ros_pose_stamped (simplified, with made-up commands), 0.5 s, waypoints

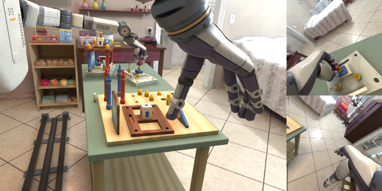R 484 -419 287, 0 0 -100, 100 0 0, 96, tips 15 -12 123, 21 106 124, 4 106 125, -13 107 122, -28 104 102. L 636 584 108, 0 0 -100, -95 -32 0, 9, tips 15 -34 124, 23 -57 126, 6 -58 125, -10 -41 61, -21 -40 55. Base. Camera 294 -704 439, 26 89 -38, 96 -26 5
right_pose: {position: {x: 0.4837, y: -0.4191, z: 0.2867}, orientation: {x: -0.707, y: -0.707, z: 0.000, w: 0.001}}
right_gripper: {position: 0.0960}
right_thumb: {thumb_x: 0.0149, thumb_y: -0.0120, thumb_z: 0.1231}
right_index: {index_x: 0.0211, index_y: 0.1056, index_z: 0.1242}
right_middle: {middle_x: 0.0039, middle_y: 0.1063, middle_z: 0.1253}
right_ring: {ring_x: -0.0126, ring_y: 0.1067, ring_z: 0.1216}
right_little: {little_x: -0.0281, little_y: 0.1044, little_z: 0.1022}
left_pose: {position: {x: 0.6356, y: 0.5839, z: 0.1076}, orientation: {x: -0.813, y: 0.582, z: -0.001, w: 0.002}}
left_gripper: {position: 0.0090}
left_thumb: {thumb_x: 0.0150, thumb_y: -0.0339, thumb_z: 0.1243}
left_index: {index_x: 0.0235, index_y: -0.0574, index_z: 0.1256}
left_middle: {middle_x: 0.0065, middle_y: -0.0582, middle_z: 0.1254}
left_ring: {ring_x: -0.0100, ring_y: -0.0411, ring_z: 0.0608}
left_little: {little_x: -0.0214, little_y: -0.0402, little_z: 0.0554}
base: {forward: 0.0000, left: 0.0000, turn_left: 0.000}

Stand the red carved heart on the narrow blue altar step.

right_pose: {position: {x: 0.4838, y: -0.4190, z: 0.2866}, orientation: {x: -0.707, y: -0.707, z: 0.000, w: 0.001}}
left_pose: {position: {x: 0.6340, y: 0.5845, z: 0.1039}, orientation: {x: -0.823, y: 0.568, z: -0.001, w: 0.014}}
left_gripper: {position: 0.0000}
left_thumb: {thumb_x: 0.0157, thumb_y: -0.0388, thumb_z: 0.1231}
left_index: {index_x: 0.0228, index_y: -0.0542, index_z: 0.1247}
left_middle: {middle_x: 0.0062, middle_y: -0.0559, middle_z: 0.1247}
left_ring: {ring_x: -0.0100, ring_y: -0.0412, ring_z: 0.0605}
left_little: {little_x: -0.0210, little_y: -0.0402, little_z: 0.0555}
base: {forward: 0.0000, left: 0.0001, turn_left: 0.000}
